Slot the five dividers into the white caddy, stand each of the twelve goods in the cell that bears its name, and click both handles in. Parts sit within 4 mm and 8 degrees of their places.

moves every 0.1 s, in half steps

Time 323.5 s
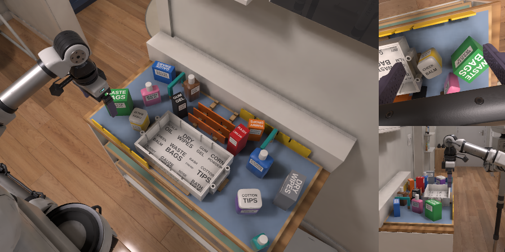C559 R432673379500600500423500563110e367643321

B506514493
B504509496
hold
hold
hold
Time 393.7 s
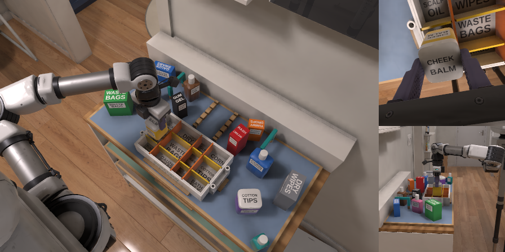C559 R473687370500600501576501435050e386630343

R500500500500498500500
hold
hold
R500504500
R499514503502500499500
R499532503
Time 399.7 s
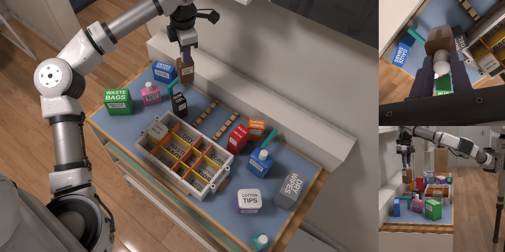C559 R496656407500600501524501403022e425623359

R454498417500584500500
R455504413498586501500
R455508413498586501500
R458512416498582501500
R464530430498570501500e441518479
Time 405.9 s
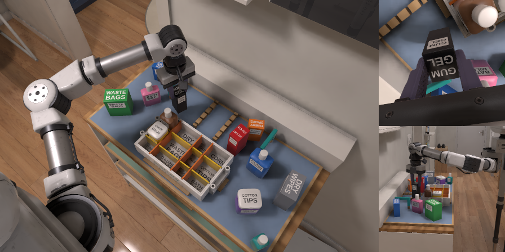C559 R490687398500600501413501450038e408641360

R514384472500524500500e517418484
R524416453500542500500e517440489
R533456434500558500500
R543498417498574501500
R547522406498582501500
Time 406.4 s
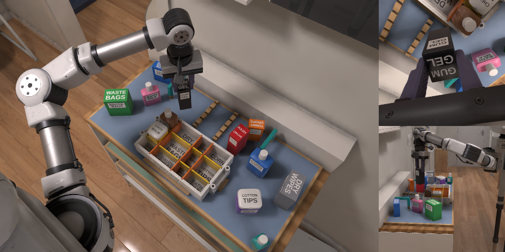C559 R496666387501600501402501482038e412630359

R548544402500584500500
R547552404500580500500
R542554415500574500500
R537550428500564500500e525500507
R525540446500546500500e518488501
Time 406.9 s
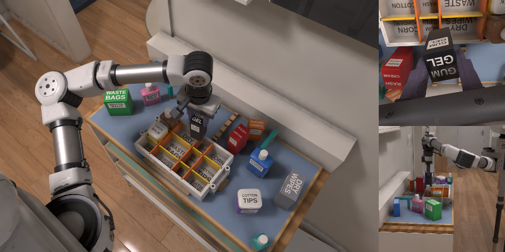C559 R508679362500600501415500553038e418637363

R518526464500530500500e512492502
R508512484
R502504495498506501500
R500500500
R500500500500500500500
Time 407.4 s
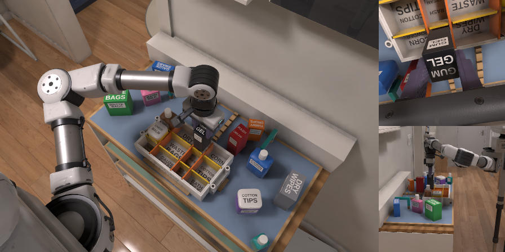C559 R510682357500600501424500565038e420636363

hold
hold
R500504500
R501514502
R500532500
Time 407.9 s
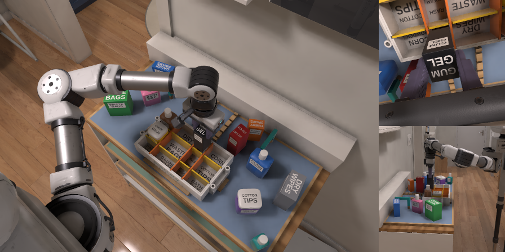C559 R510683358500600501423499564038e420637363

R500546500
R500554500
R500552500
R500540500
R499526498502500499512
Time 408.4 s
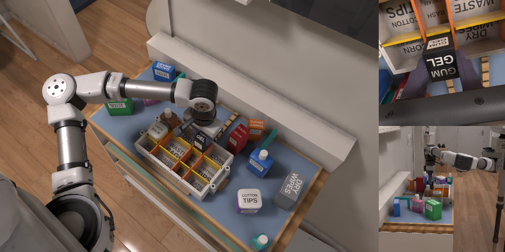C559 R510695358500600501423499564038e419643364

hold
hold
hold
hold
hold
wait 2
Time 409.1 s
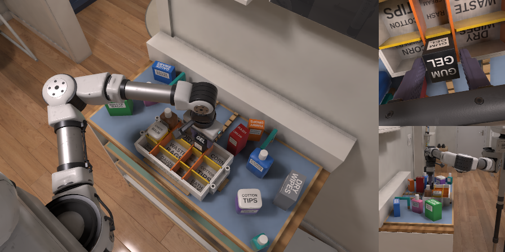C559 R510697358500600502423499564050e419643364

R501476502500500500516
R503448503
R513418505500496500500
R530406509500490500500
R566424522498476501500
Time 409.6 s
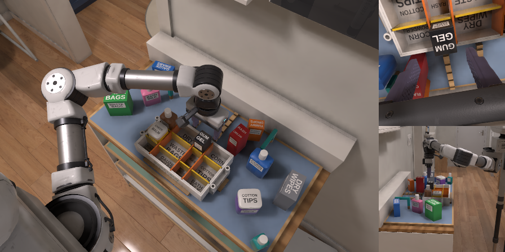C559 R514680359501600502420499560066e422636364

R598456532498466501500
R626486541498458501500
R633498544500454500500
R633508544501454497500
R621520540501458497500
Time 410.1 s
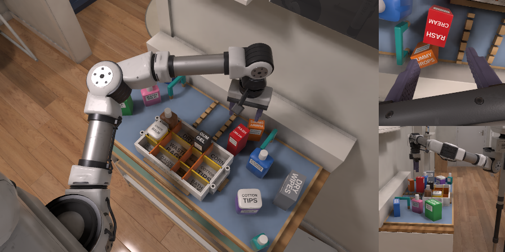C559 R541677367500600500405500531066e451631364

R590546529502468499500
R558570519502480499500
R528572510
R510556504501496497500
R501530502
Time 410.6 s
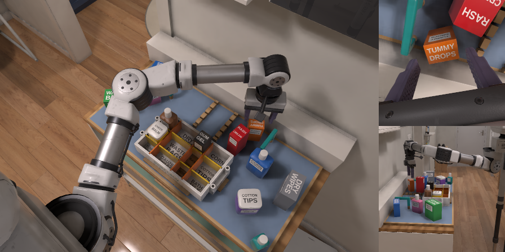C559 R555690372501600500401501516066e465638364

hold
hold
hold
R502516499
R501530497
R501540497
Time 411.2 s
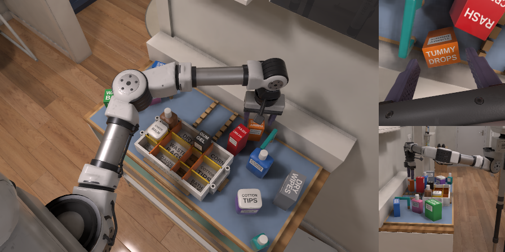C559 R555694372501600501401501515066e464640364

R500538500
R500528500
R500516500500500500480
R500508500
hold
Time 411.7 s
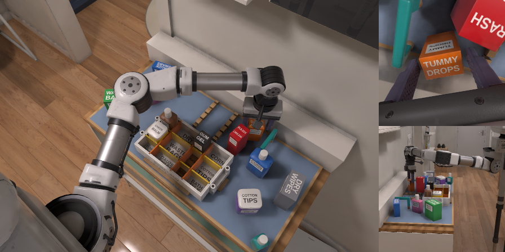C559 R555700372501600500401501515066e464643365

R500502500
hold
hold
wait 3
R500478500
R500450500
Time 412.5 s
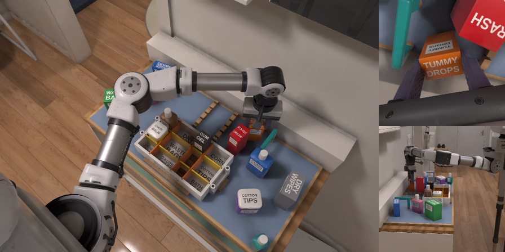C559 R555699372501600500401501515050e464643365

R501410502
R498382501
R498366501501498502500
R494364500501496502500
R487380499500488500500
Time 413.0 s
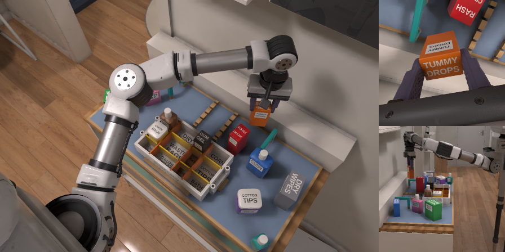C559 R555674372501600501401501515050e466629361

R473400498500478500500
R445438493500454500500
R417468489498432501500e415460499
R396492485498416501500e393474504
R387500485498408501500e385492505
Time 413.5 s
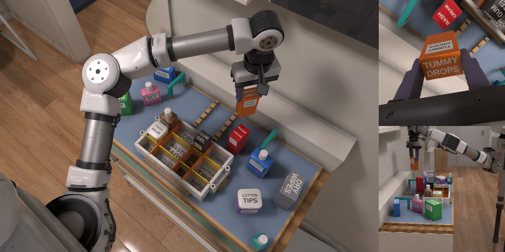C559 R542656370501600501402501478050e451619359

R384506482498406501500e381498500
R384508482498404501500e384510499
R384508482498404501500e384506488
R385510483498404501500e384502477
R385510483500406500500e386510472
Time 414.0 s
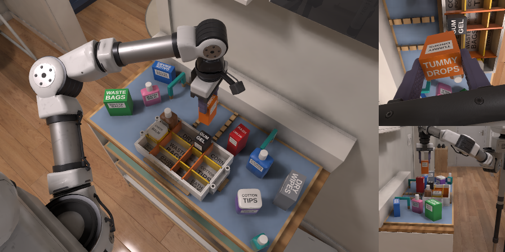C559 R514658366501600501449501414050e422619357

R384512482500406500500e387510463
R384516482498406501500
R385520483498404501500
R386524483498406501500e395514440
R389528484500408500500e400524438
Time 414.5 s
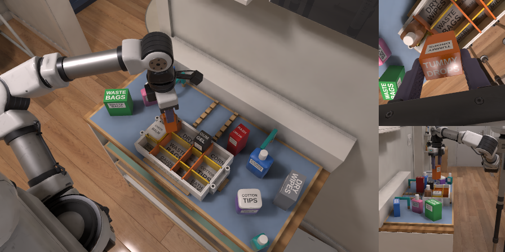C559 R482662362500600501535501406050e394620344

R400540484500418500500e412522435
R416554486500430500500
R446574490498456501500
R472588496498478501500
R493578499500492500500
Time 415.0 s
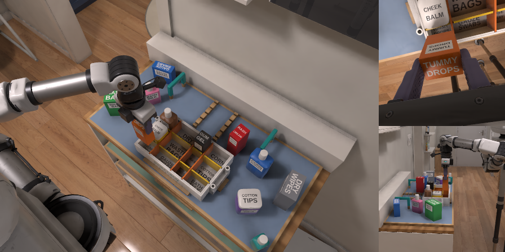C559 R465675359500600500575500434050e378626333

R497554499
R500524500
R500508500
hold
hold
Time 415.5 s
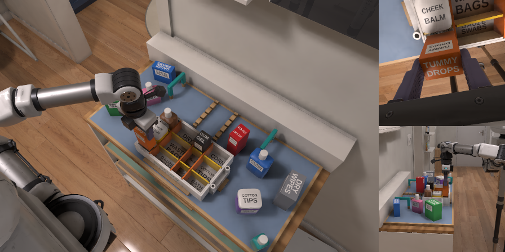C559 R464685359500600501577500436050e377629333

R500506500499500503500
R499514503
R499532503
R500546500
R501554497
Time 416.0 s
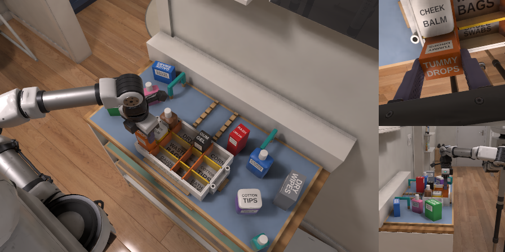C559 R464692360499600500577501436050e377631335

R501550497
R500538500
R500524500500500500512
R500512500
hold
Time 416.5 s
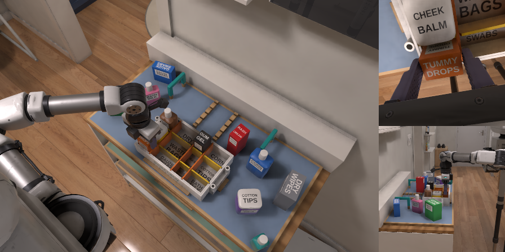C559 R464699359499600500577501436055e377634336

hold
hold
hold
R500476500
R499450503
R499418509
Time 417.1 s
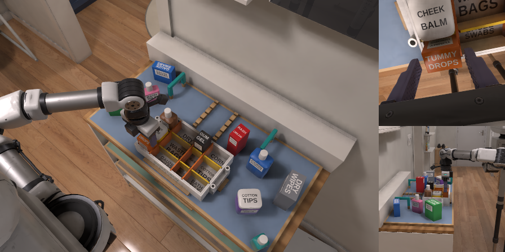C559 R464695360499600500577501436062e377632335

R499404518500500500477
R499414548
R499440581
R498470614
R497492632502498499500
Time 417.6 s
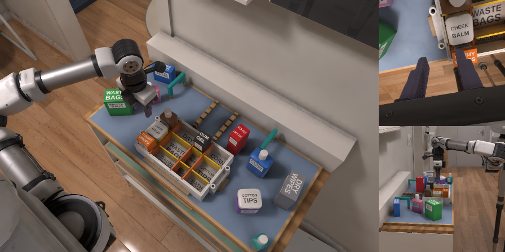C559 R464677377499600500577500436039e382627337

R496516636502498499500
R498532633
R497542623
R497540607
R498532579
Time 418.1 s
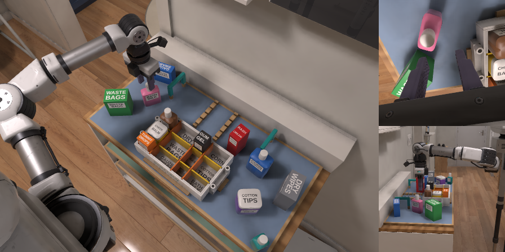C559 R463683405500600500577500437039e393633349

R498522553
R498512527
hold
hold
hold
R500516500
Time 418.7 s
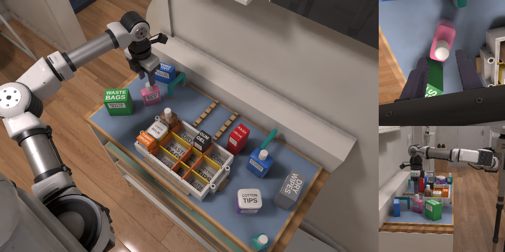C559 R463686412500600501577501437039e395635352

R501530502
R500542500
R502538499
R501528497
R500516500502498499479
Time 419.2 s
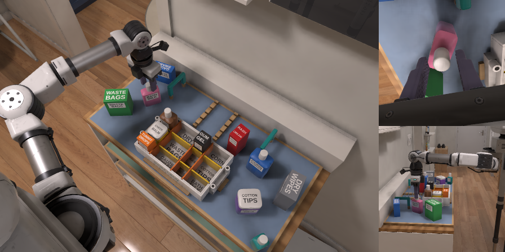C559 R463694412500600501577501437039e395639353

R500508500
R500506500
hold
hold
hold
hold
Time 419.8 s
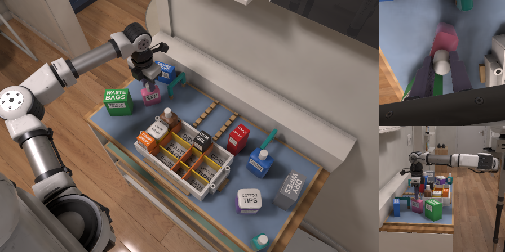C559 R463696412500600502578501437022e394639353

R500500500497500499495
hold
R500500500500500500500
hold
hold
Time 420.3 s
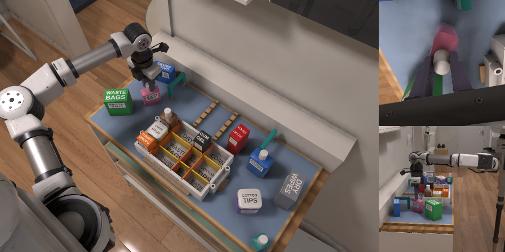C559 R463696412500600501578501437022e394639353

R500476500
R500450500
R500410500500502500500
R504386494500504500500
R514374472500510500500
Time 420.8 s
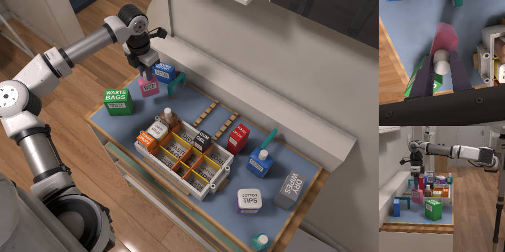C559 R464680412500600501577500436022e396632351

R526380448500518500500
R536392426500526500500
R542404413500532500500
R548428402498534501500
R550454392498538501500
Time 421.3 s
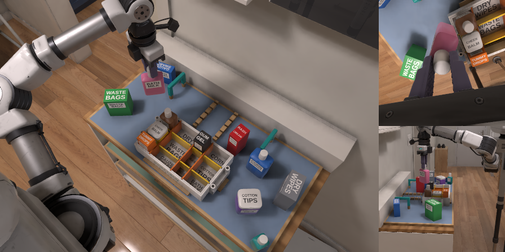C559 R472655393500600501561501421022e397620346

R555488384498542501500
R557510378500544500500
R559528377500544500500
R560540379497542499500
R558552380497542499500
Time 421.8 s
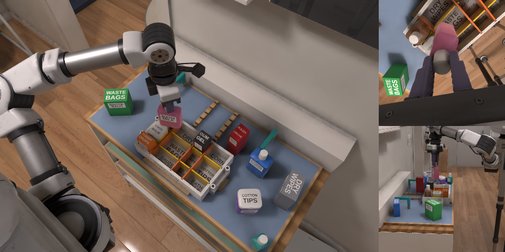C559 R488659361500600501526501403022e399619347

R557558383497542499500
R554566386500540500500
R554570391498538501500e556524541
R549568399497536499500e568550554
R543560410497532499500e571550550
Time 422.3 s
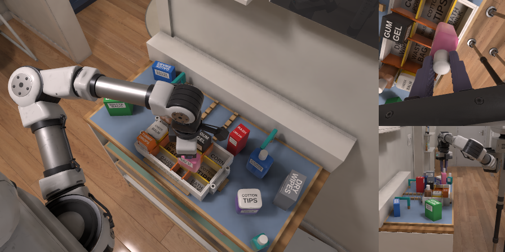C559 R500675334500600501493501400022e411625356

R531546435499524498500
R521530457500514500500
R510514478500506500500
hold
hold
hold
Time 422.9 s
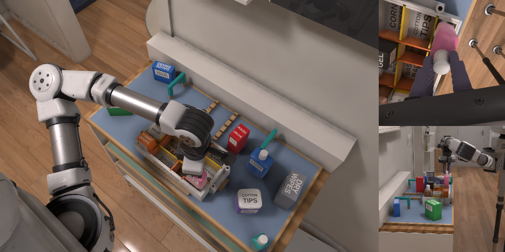C559 R504680326500600501484501401022e420628360

R500504500
R500514500500502500500
R500530500
R500544500
R500554500
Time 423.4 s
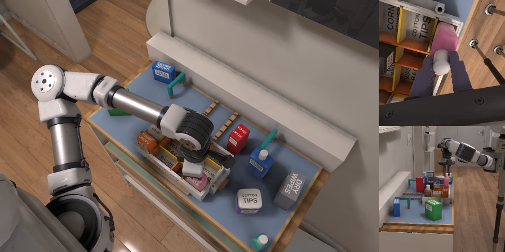C559 R504686327500600501483501401022e420630361

R499552498
R499538498499500498500
R499524498499500498512
R500510500
R500504500
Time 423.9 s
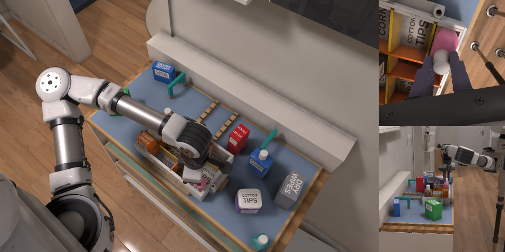C559 R504695326501600501483501401022e420634362

hold
hold
hold
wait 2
R500478500500500500504
R500452500
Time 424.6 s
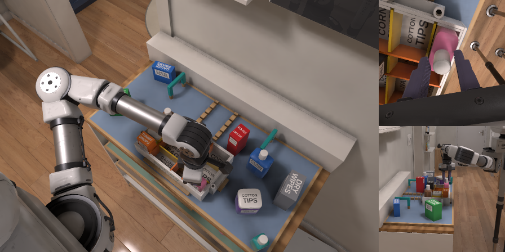C559 R504694326501600501483501401034e420634362

R504420498
R508408492
R527424476501498502500
R546456455e577480509
R571494431500496500500e616500518
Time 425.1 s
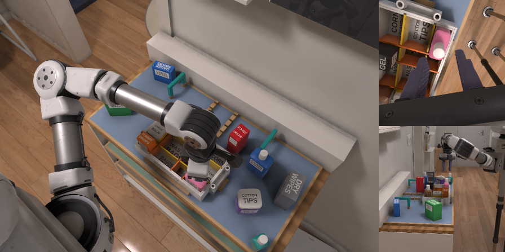C559 R508676322500600501484501401038e427625361

R587520418e643522520
R594534408500496500500e657520508
R595540406498496501500e654510489
R595540406500496500500e644494472
R594540408499496498500e638500462
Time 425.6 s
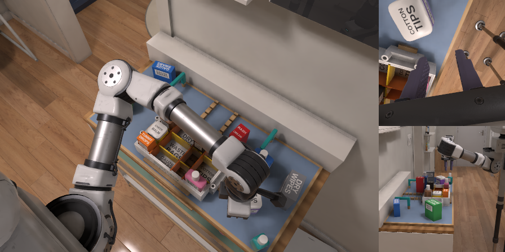C559 R531683300500600501487500401038e464627360

R585536414499496498500e630532465
R577534424499496498500e612540466
R557526445e580526469
R537516465e546508476
R517506484499498498500
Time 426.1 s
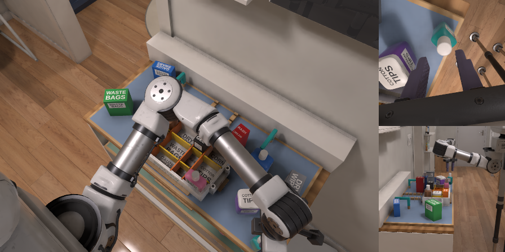C559 R547690283500600501490501401038e488633352

R507502495
hold
hold
R500516500
R500532500
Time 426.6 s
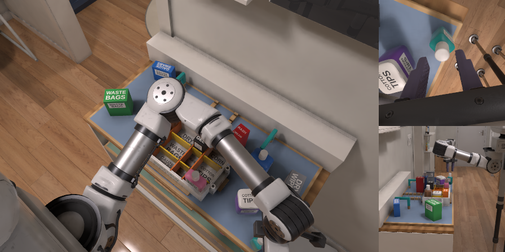C559 R548692282501600500491500400038e489633351

R500542500
R500538500
R500528500
R500516500500500500479
R500508500
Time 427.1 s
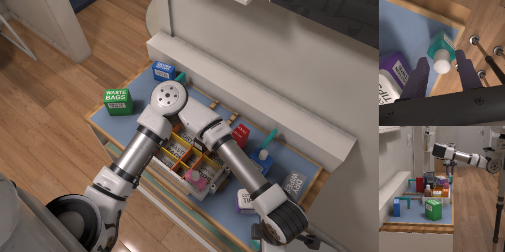C559 R548699282501600500490500400038e490636352

R500504500
hold
hold
hold
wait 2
R500478500
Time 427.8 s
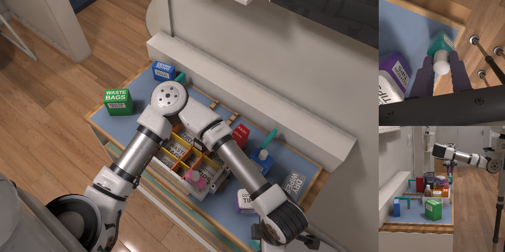C559 R548700282501600500490500400022e490637352

R500450500
R499412503
R493386509500504500500
R476380525500514500500
R454390545500526500500e443474520
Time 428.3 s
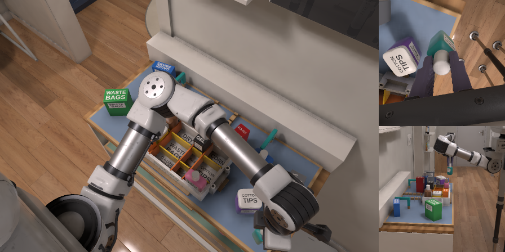C559 R545676285501600500484500401022e485627352

R433406563501538502500e425492534
R421422575501546502500e413508541
R410442586501552502500e396512542
R404458592501554502500e377510539
R399468595501556502500e363504530
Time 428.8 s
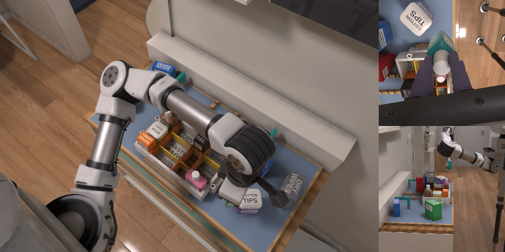C559 R527660303501600500450501413022e461628361

R399474595501558502500e353498516
R397482595501558502500e340490500
R399492595501558502500e335490485
R402506591501554502500e348508479
R411522583501550502500e364514470
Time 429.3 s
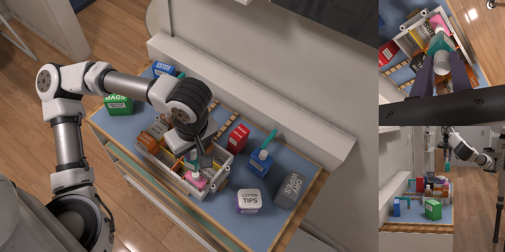C559 R500657328501600500413501451022e423628361

R433554563500538500500e390518470
R456586540500526500500e417514472
R478606520500514500500e448522485
R490604508
R496582502500502500500
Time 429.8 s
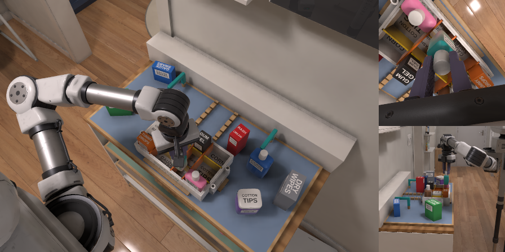C559 R492679336500600500406500466022e405634356

R499554498
R499526498
hold
hold
hold
R503506501
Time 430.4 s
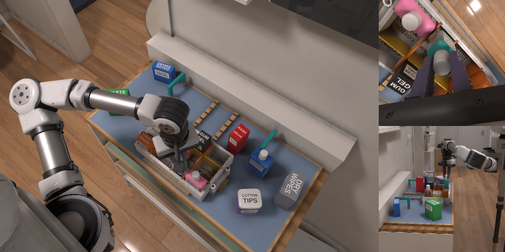C559 R492684336500600500406500466022e404637357

R503514501502500499500
R503532501
R500544500
R500554500
R499552498
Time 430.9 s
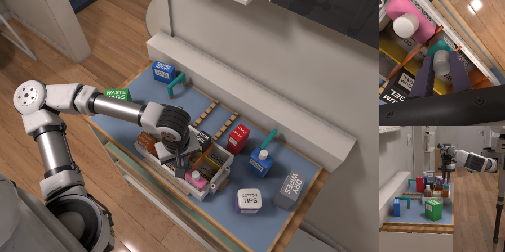C559 R492694336500600501406501466022e404641358

R499540498
R500524500500500500512
R500510500
R500504500
hold
